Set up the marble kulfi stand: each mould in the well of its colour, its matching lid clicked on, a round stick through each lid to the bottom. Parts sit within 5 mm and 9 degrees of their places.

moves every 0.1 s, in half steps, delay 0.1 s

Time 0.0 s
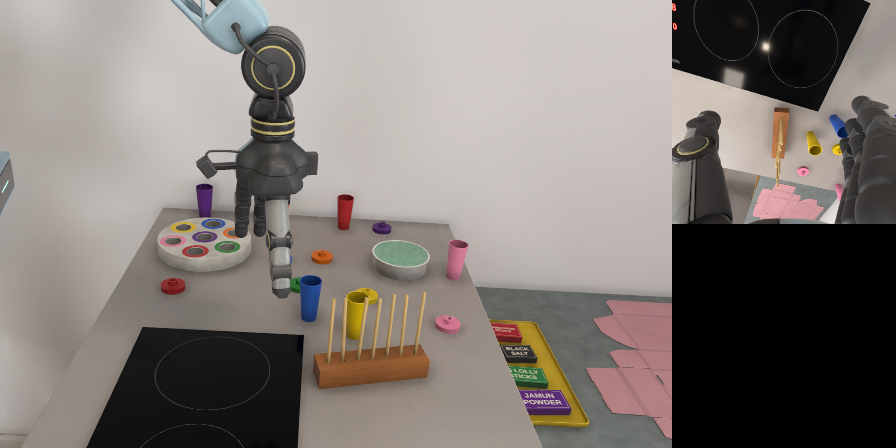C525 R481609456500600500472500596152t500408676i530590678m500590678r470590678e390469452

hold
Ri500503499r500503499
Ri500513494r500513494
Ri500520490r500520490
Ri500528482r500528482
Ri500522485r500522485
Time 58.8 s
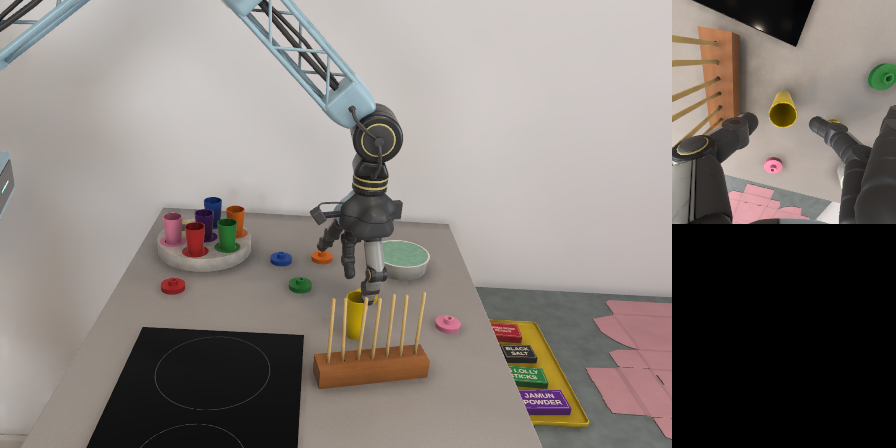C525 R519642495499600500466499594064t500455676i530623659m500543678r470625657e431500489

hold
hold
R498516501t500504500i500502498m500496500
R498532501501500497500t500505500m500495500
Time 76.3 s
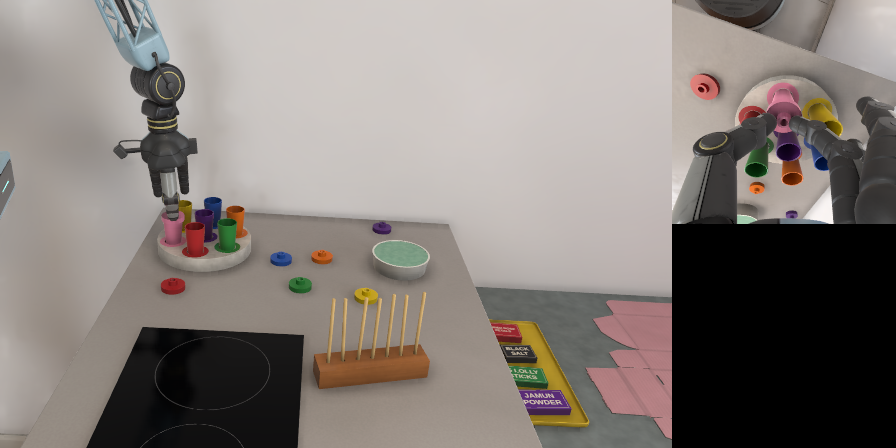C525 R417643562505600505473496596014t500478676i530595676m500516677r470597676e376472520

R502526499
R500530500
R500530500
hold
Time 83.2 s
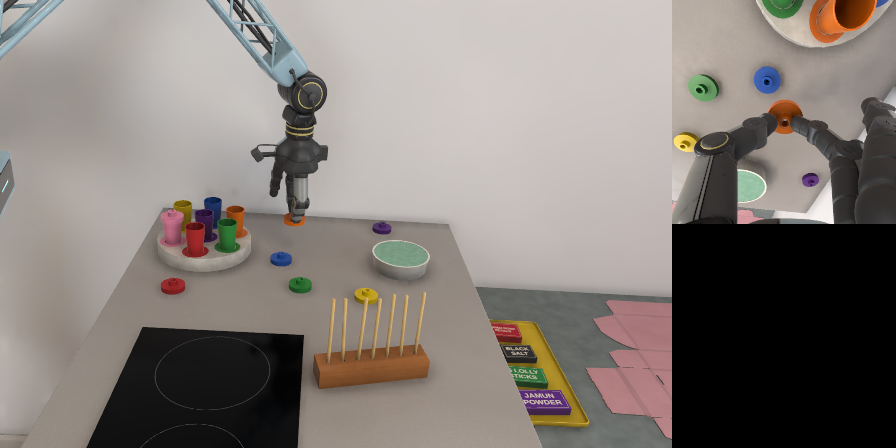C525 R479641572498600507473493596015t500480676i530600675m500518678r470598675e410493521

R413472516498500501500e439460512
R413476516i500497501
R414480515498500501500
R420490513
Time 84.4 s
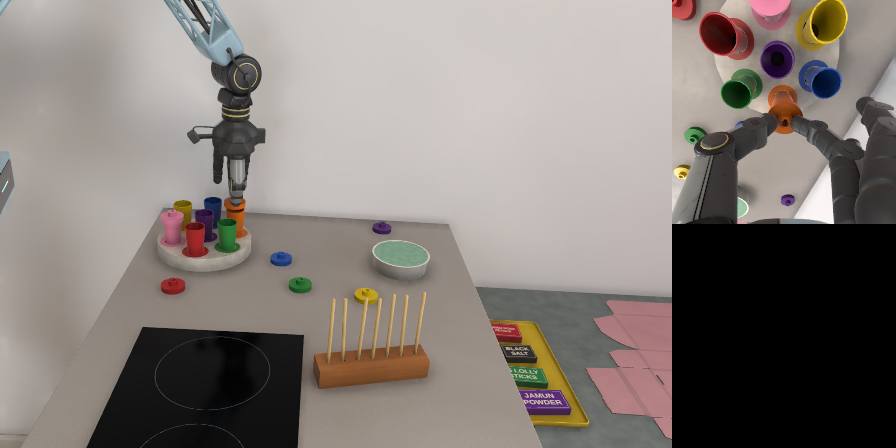C525 R449638577498600504473495596015t500480676i530595676m500518678r470595676e393482525

R502508499
R499512498499500498500
R499514498
R500514500
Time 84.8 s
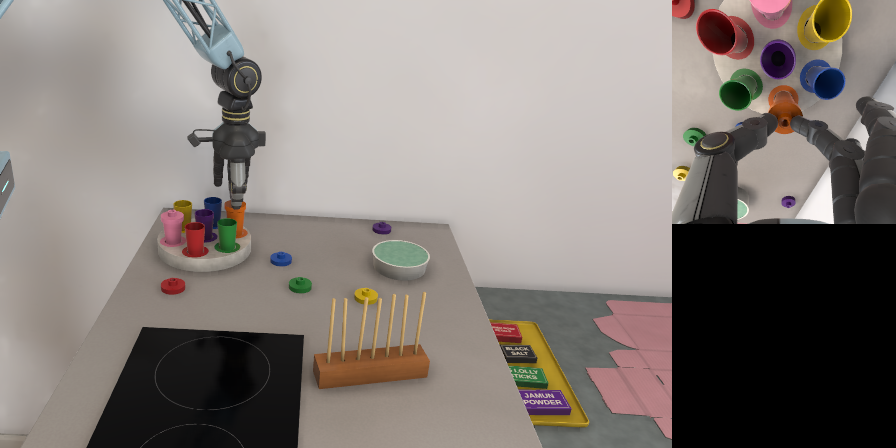C525 R450641577499600504473496596015t500480676i530595676m500518678r470595676e394483526

R500514500
R500514500
R500516500
R500522500
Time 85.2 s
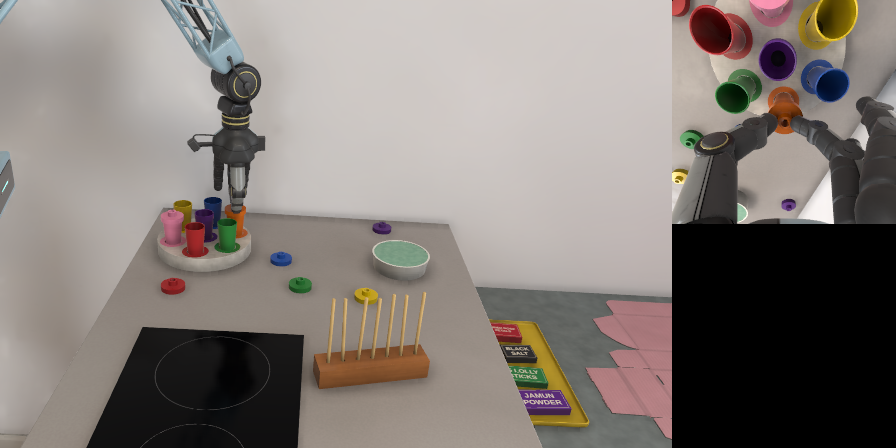C525 R450643577499600504473496596015t500480676i530595676m500518677r470595676e395485527

R500526500
R500530500
R500532500
R497530499
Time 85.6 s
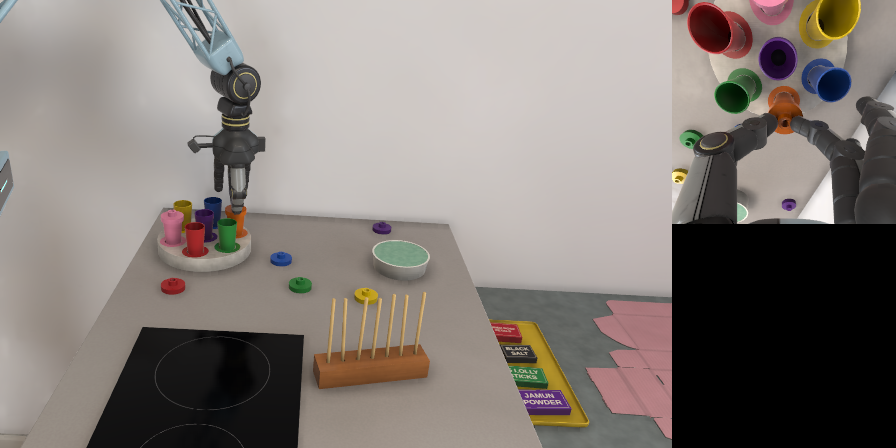C525 R450643577500600504473496596015t500480676i530595676m500518676r470595676e395485527

R497522499
R498512501
R500506500
R499500498
hold
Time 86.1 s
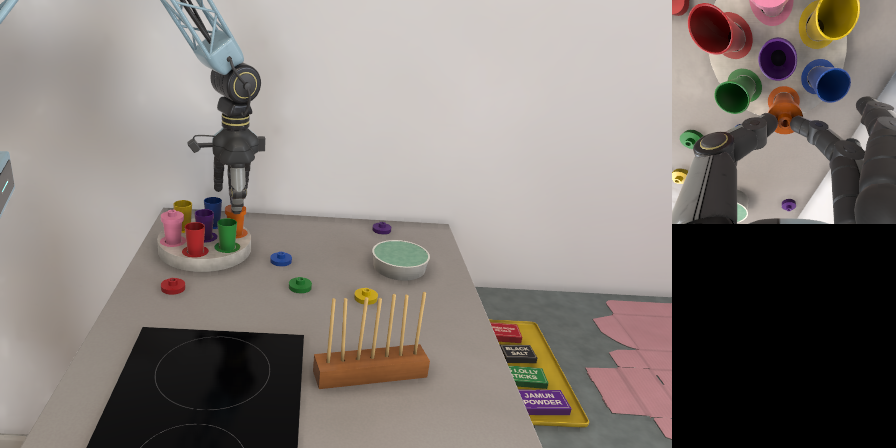C525 R450643577499600504473496596015t500480676i530595676m500518677r470595676e395485527

hold
Rm500489496
R500502500
Rt500507498m500492498
R500500500t500502499m500497499
R500498500t500499500m500501500
hold
Rt500499500m500501500
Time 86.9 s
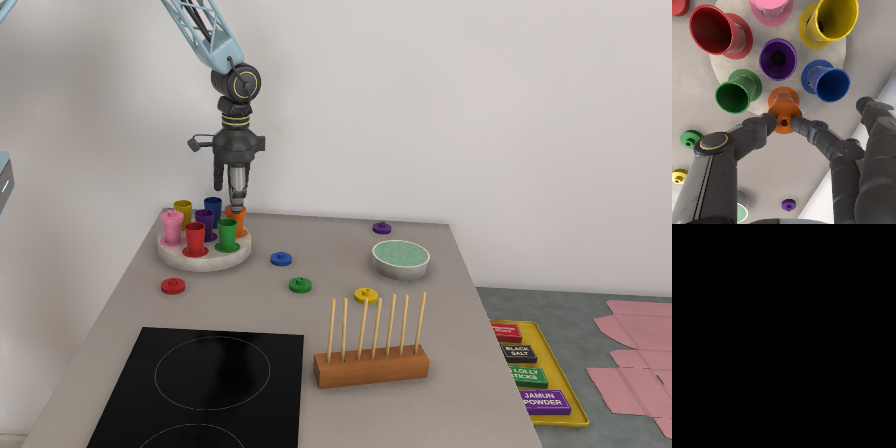C525 R450643577499600504473496596017t500479676i530595676m500519677r470595676e395484526

Rt500499500m500502500
Rt500497500m500503500
R500498500t500493499i500511494m500507500r500511494
R500494500t500490500i500520489m500509501r500517491
R500486500i500520488r500520488
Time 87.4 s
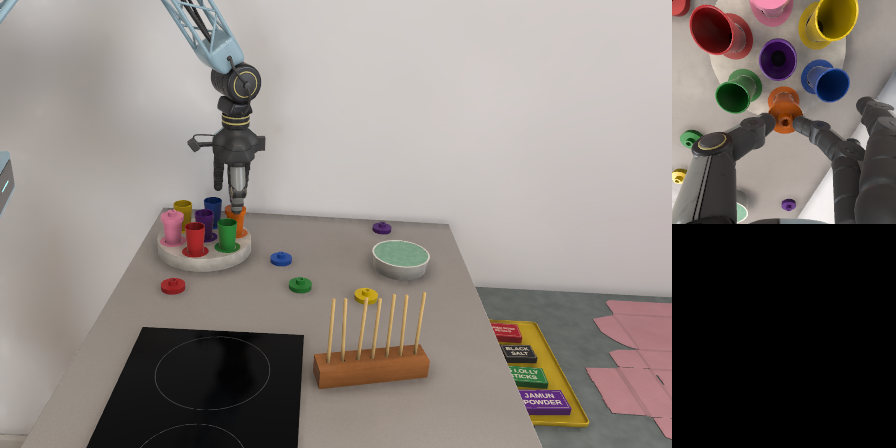C525 R450642577499600504473496596025t500475676i530599674m500523677r470600674e394484526

R503480497t500495500i500515490r500516489
R518480490i500512491r500512490
R536484480r500509492
R558494471503500501500i500506495r500506495e527508485
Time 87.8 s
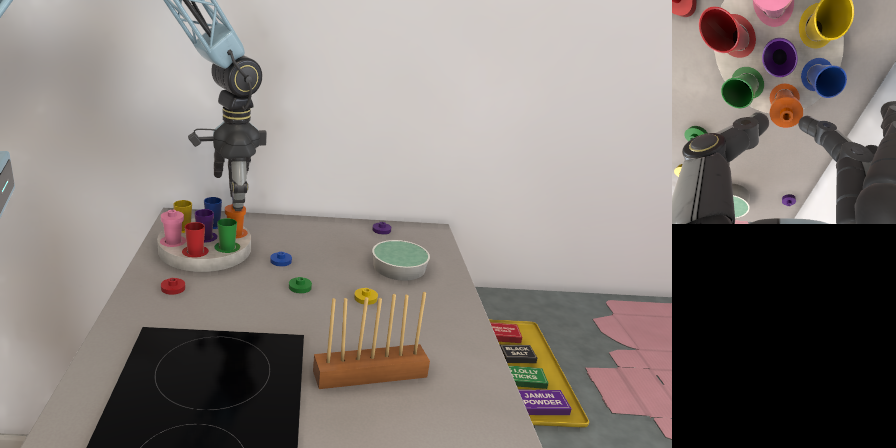C525 R452638576499600504473496596037t500469676i530620661m500529678r470619661e395483523

R572504462i500503497r500504497
R579514460
R576526461503500501500
R565544466
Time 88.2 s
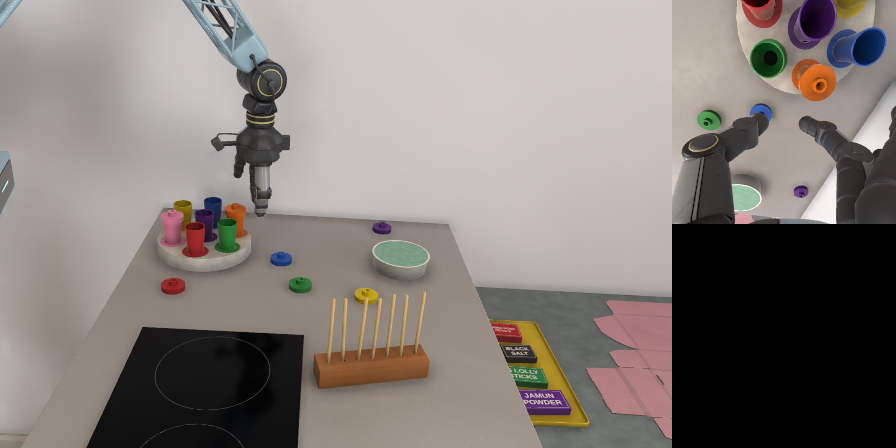C525 R468640568498600505473494596037t500468676i530624657m500529678r470625657e405488520

R550562471
R532568483502500499500
R518564492
R506548494
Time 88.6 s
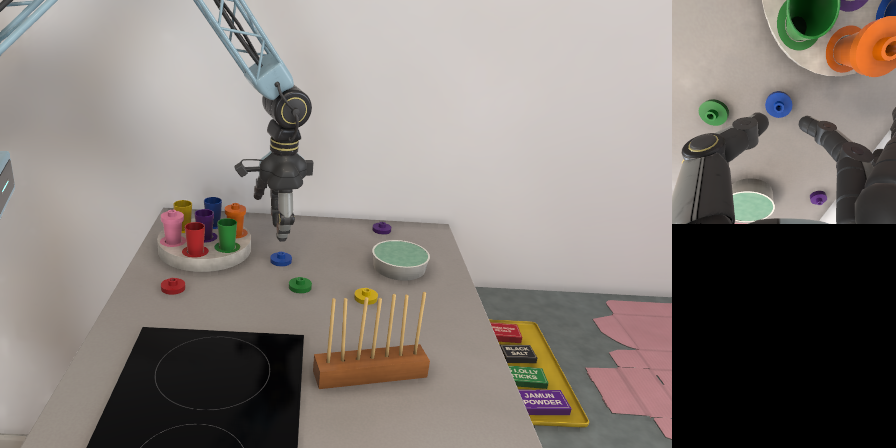C525 R478653563497600507473493596037t500468676i530624657m500529678r470625657e416497520

R501530497
R498514501
R500504500
hold
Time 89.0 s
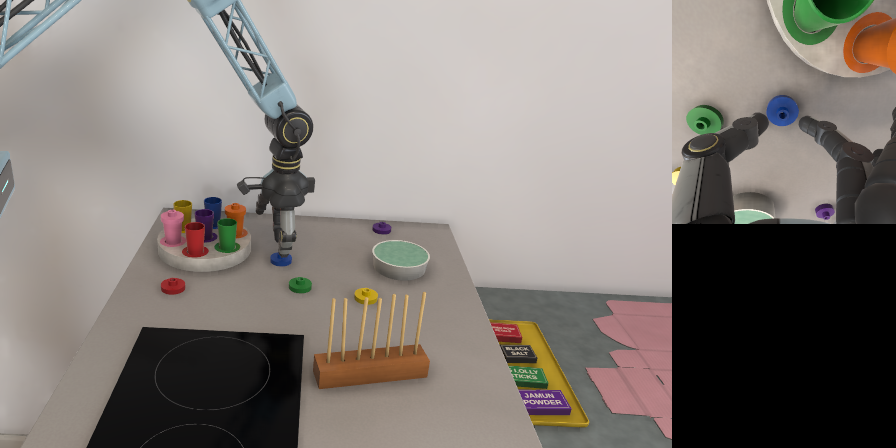C525 R478659562498600507473493596037t500468676i530624657m500529678r470625657e418500520

hold
R500510500t500502500m500498500
R500520500t500505500m500494500
R502522499
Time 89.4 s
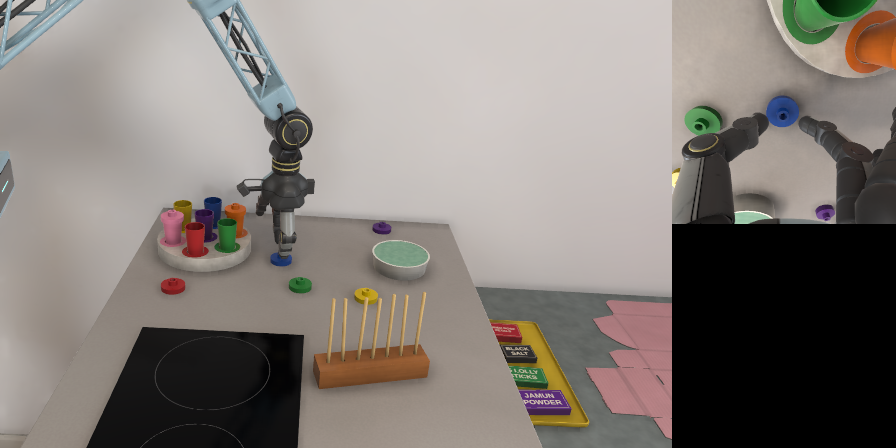C525 R478661562498600507473493596034t500470676i530624657m500527678r470625657e419501521

R502518499t500505500m500494500
R500512500t500505500m500494500
R500508500t500505500m500494500
R500506500t500505500m500494500
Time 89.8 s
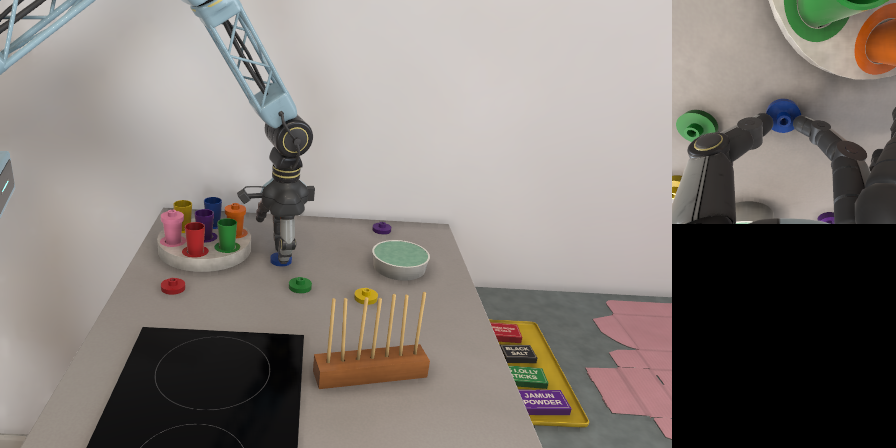C525 R478664562498600507473493596021t500476676i530624657m500520678r470625657e421503522

Rt500505500m500494500
Rt500505500m500499500
Rt500502499m500496498
Rt500504498i500497503m500492497r500496504
Rt500507497i500494505m500487495r500493506
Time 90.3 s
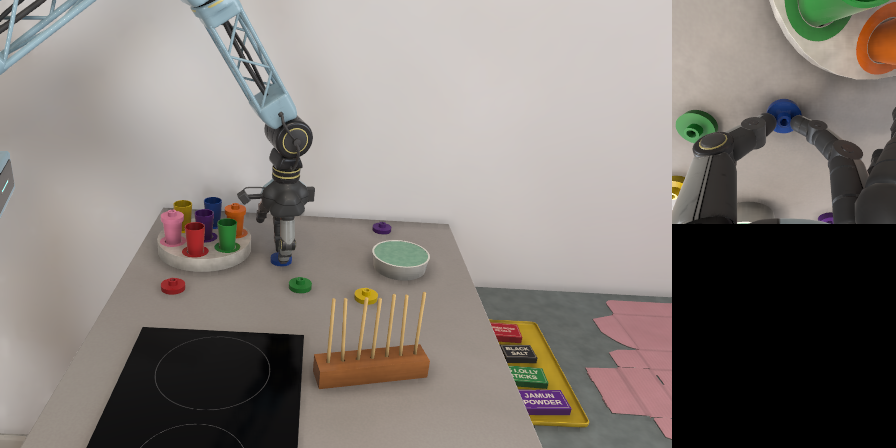C525 R478664562498600507473493596017t500478676i530624657m500518678r470624657e421503522

Ri500492506r500493506
R498496501t500508497i500492506r500492506
R498488501i500492506r500492506
R500470500i500492505r500492506e484482497
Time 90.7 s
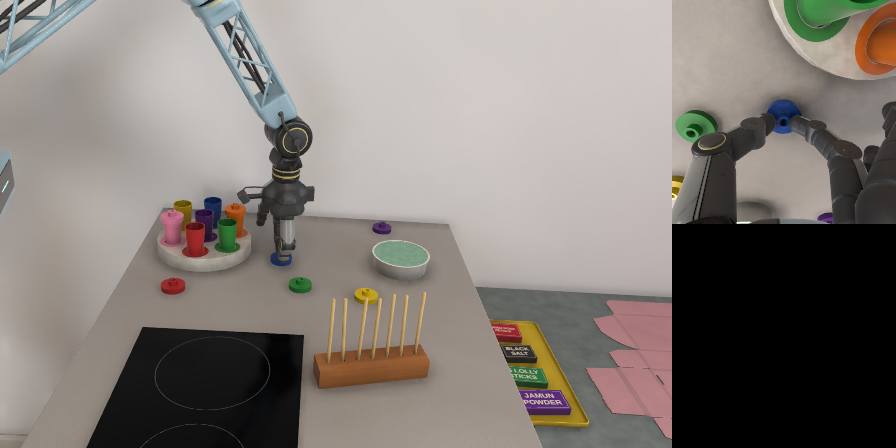C525 R478663562498600507473493596016t500478676i530615664m500517678r470615665e420502521

R498450501i500492505r500492505e473470494
R489428506i500492505r500492505e461456491
R478412511i500493504r500492505
R463410521498500501500i500493504r500492505
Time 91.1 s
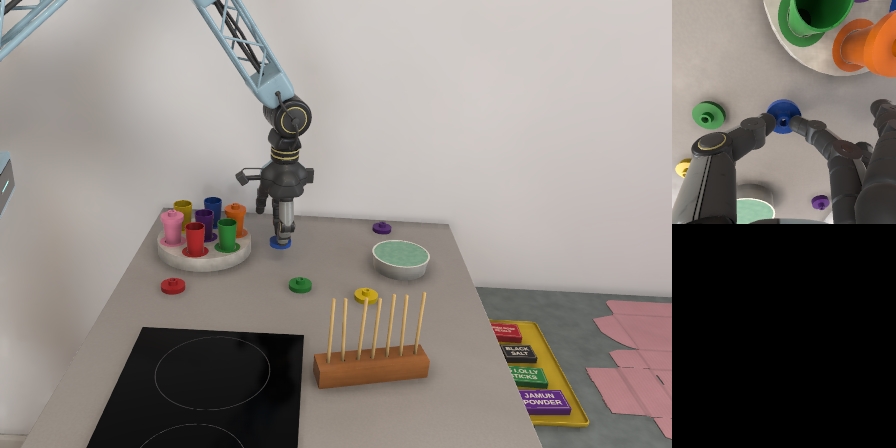C525 R476649564498600507473493596016t500478676i530605670m500517678r470605671e412493519

R449420529i500493504
R433436541497500499500
R422450546i500495503r500499500
R415462551i500495503
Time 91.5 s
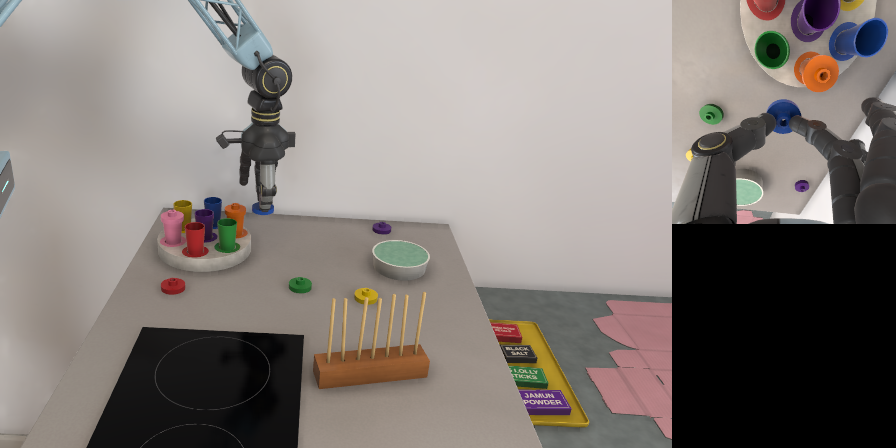C525 R462634572499600506473494596016t500478676i530599674m500517678r470599675e397483520

R414474551498500501500
R412486552r500498501
R414496551498500501500
R426516543
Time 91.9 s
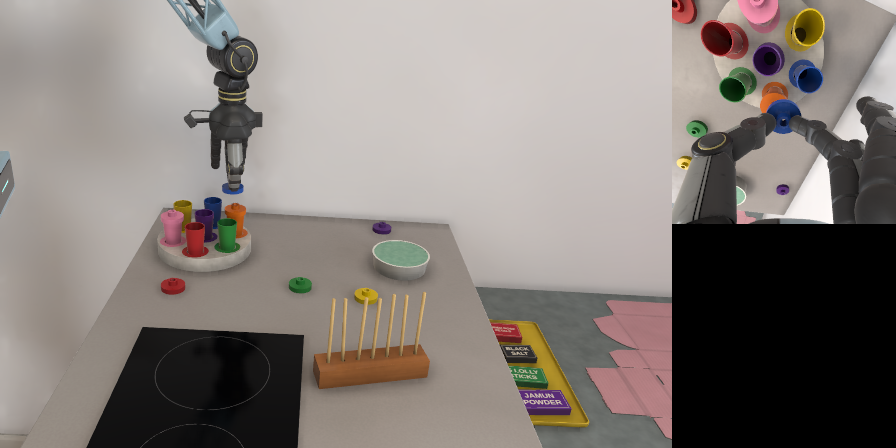C525 R443630583499600505473495596016t500478676i530595676m500517678r470598675e386478524

R445534532
R470540518e497516530
R489532506
R498516501500500500500
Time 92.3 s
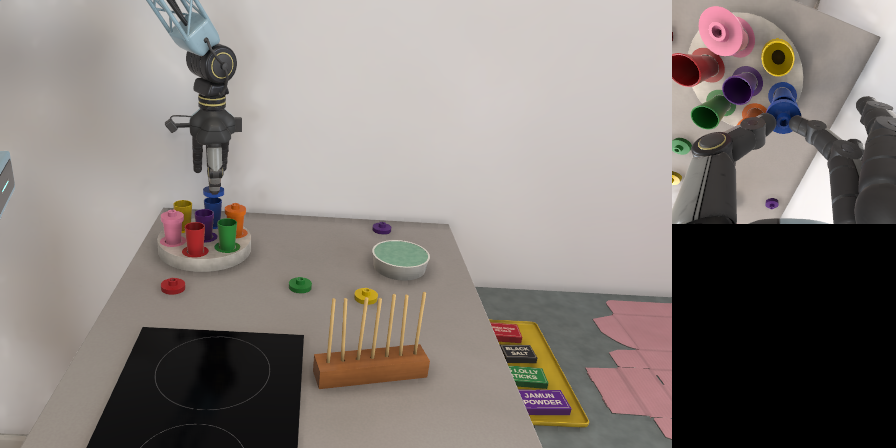C525 R435638588499600504473496596016t500478676i530595676m500517678r470597676e384481530

hold
hold
R497508499
R499514498503500501500
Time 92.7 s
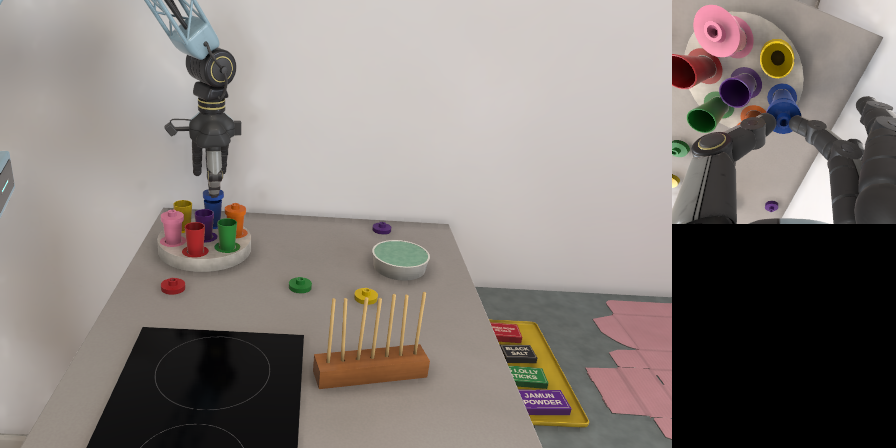C525 R435639588499600504473496596016t500478676i530595676m500517678r470597676e385481530

R500516500
R500514500
R500514500
R500514500
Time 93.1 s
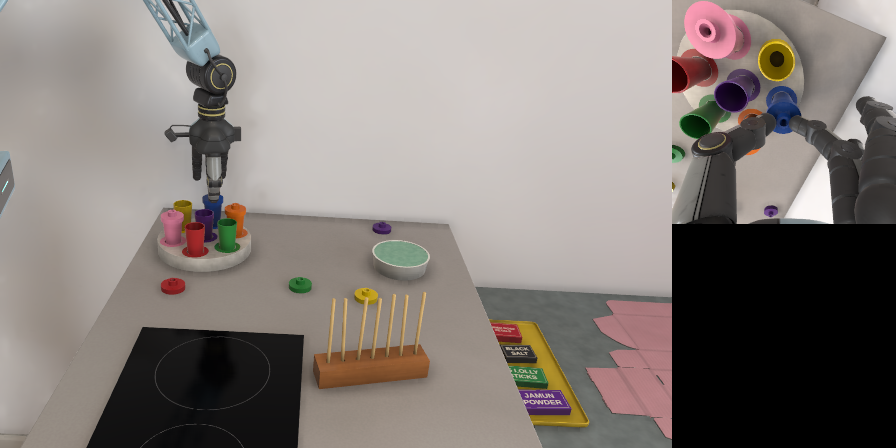C525 R435642588499600505473495596016t500478676i530595676m500517678r470597676e387483531

R502516499
R499522498
R499528498
R499530498
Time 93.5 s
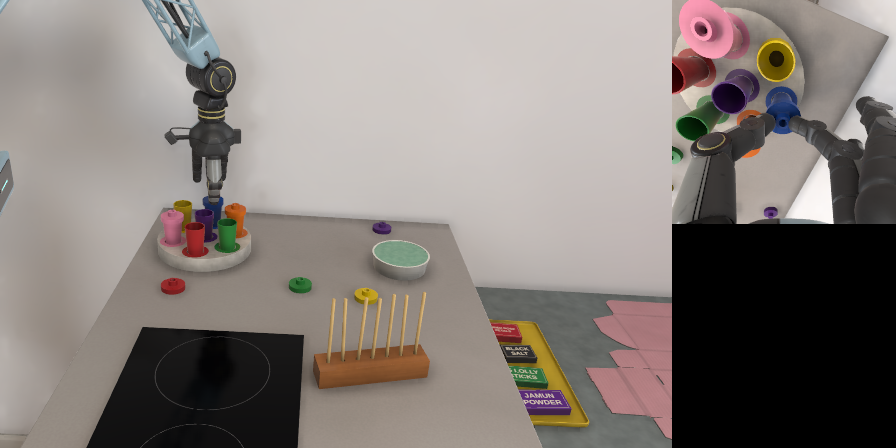C525 R435643588499600505473495596015t500477675i530595676m500516676r470597676e388484532

R498530501
R500530500
R500522500t500505499i500505498m500493499r500502499
R499512498i500508496r500505497
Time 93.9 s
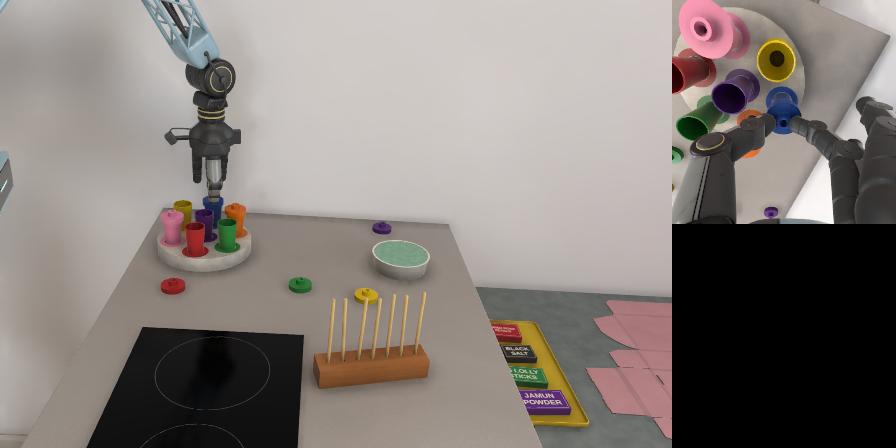C525 R435643588499600505473495596015t500477675i530596676m500516676r470597676e387484532

R499506498t500506499i500508496m500492499r500506496
R499500498t500507498i500504498m500491498r500504498
Rt500508498i500499500m500490497r500499500
Ri500496502m500489497r500496502
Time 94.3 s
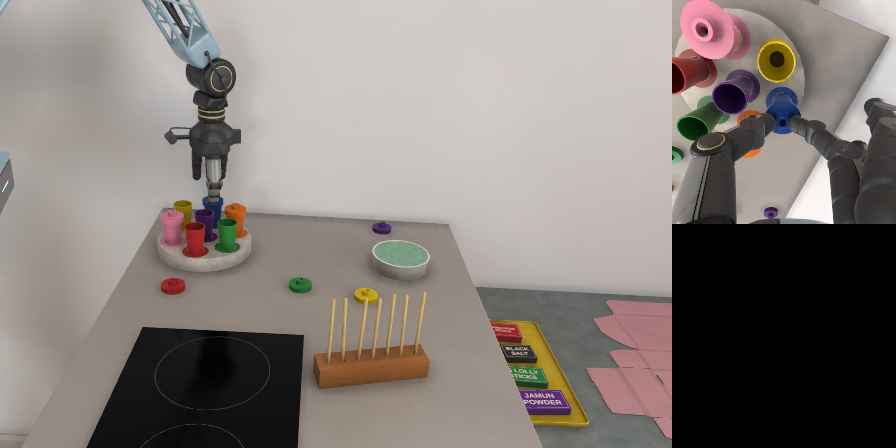C525 R435643588499600505473495596015t500477676i530602673m500515677r470603673e387483531

hold
Rt500509497i500495502r500495502
Ri500497501r500497502
R502500499t500505498i500505497m500496498r500505498
R502498499t500497499i500517490m500506500r500519489
R500498500t500492500i500522486m500513501r500520487
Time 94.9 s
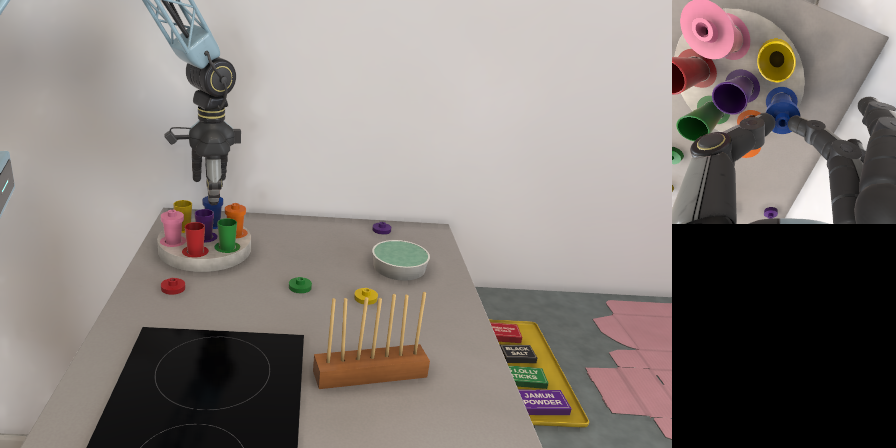C525 R435643588499600505473495596016t500477676i530599674m500516677r470600674e387483531

Rt500491500i500520487m500514501r500516489
Ri500514489r500513490
Rt500497500r500509493
R502498499m500501500
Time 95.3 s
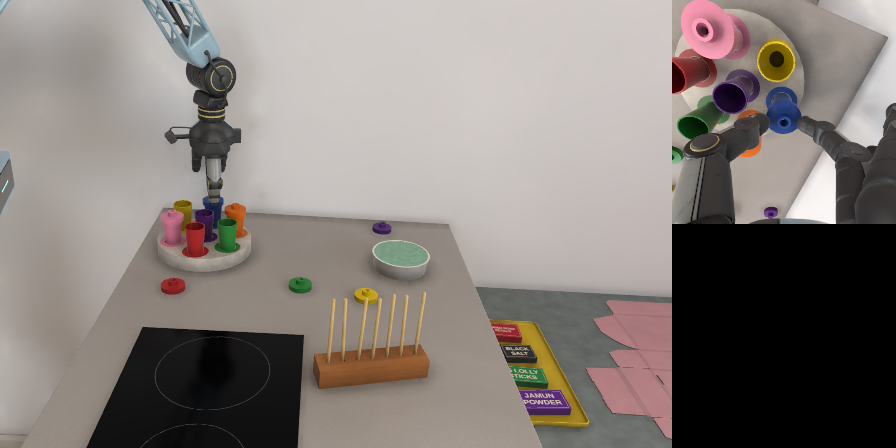C525 R435643588499600505473495596037t500469676i530623659m500529678r470621660e387483531

R499494498
R499486498i500503497
R501478497i500503497
R511468494i500503497
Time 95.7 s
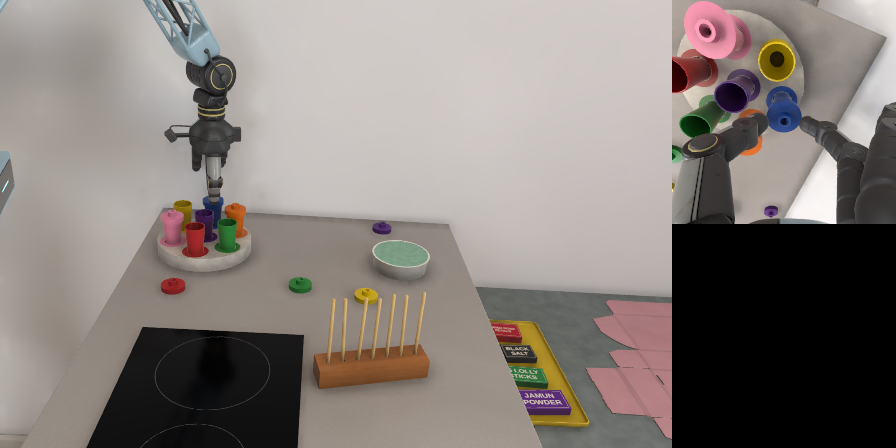C525 R435640588499600505473495596038t500468676i530619662m500530678r470625657e386482530

R523462486500498500500i500503497
R548470468i500503497
R571486452500496500500
R581504446501496502500i500505496
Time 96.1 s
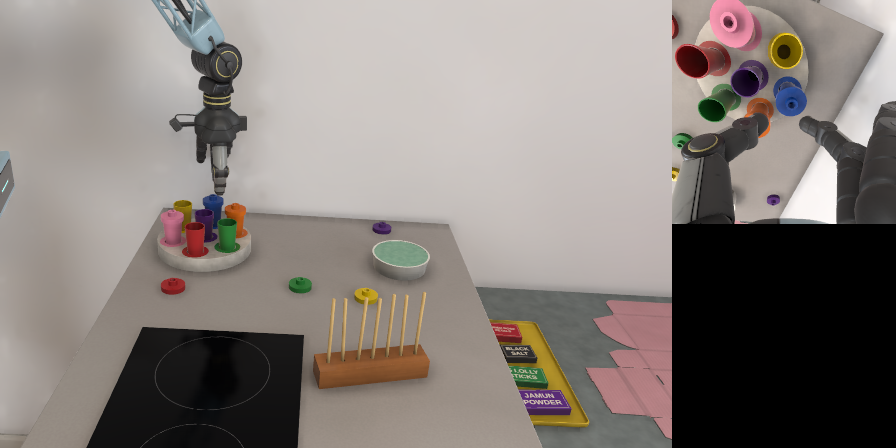C525 R442634583499600505472495596038t500468676i530616664m500530678r470625657e389480524

R581516446e549518482
R580522449502498499500e548522486
R580524449502496499500i500505496
R581524446500496500500i500504496
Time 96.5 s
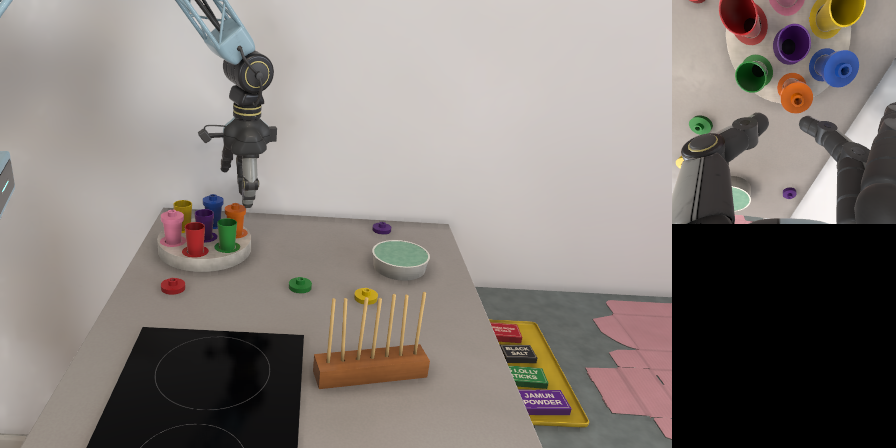C525 R460637571498600506469493595038t500468676i530621661m500530678r470625657e400484519

R581526446
R579524447499498498500i500504496
R579524447499496498500i500503497
R579524447502496499500
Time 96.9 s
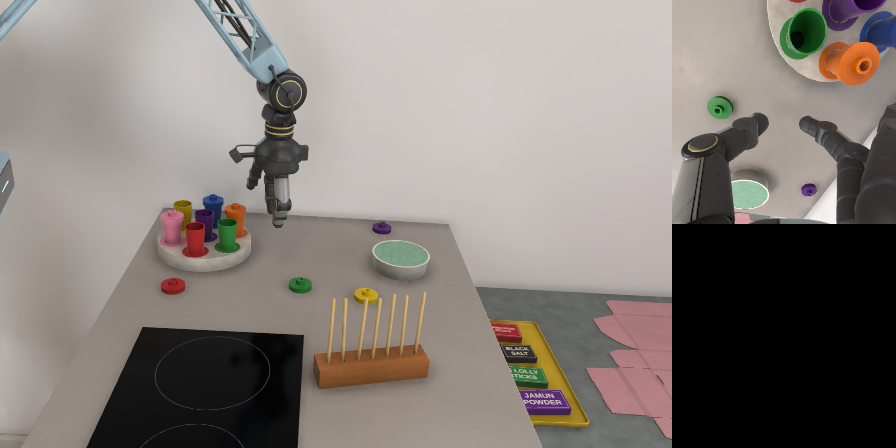C525 R478642559498600506467494594038t500468676i530621661m500530678r470625657e412491514

R579526447
R581524446500498500500i500503497
R579524447500496500500e548540478
R579524447i500503497
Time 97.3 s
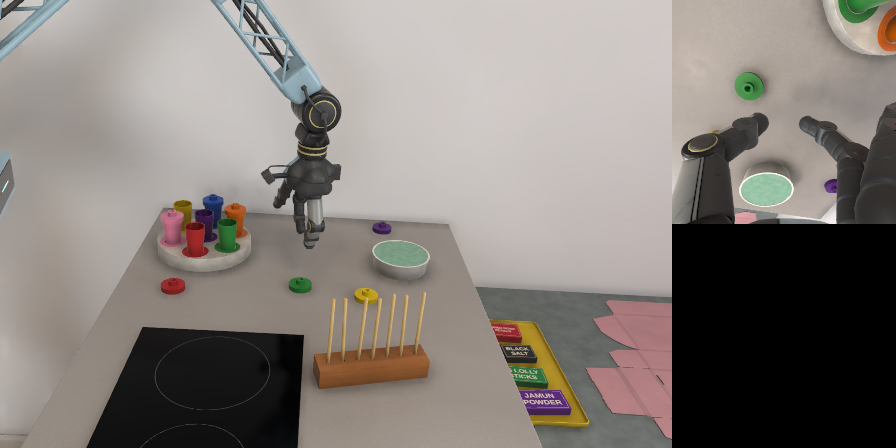C525 R496648548497600506465493593038t500468676i530619662m500530678r470625657e424500508

R579524447501496497500i500503497
R580524449i500503497
R578526449500498500500i500503497
R571526454500498500500i500503497
